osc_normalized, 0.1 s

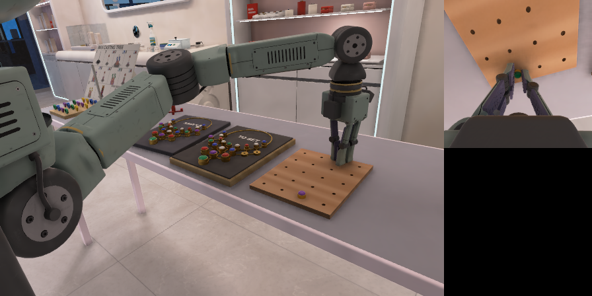R 697 -390 29, 0 0 -100, 65 76 0, 14. Base. Camera 23 -373 346, 85 35 -40, 35 -93 -9

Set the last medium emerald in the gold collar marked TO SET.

[0.002, 0.002, 0.034, 0.000, 0.000, 0.000, 1.00, 0.000, 0.000, 0.000]
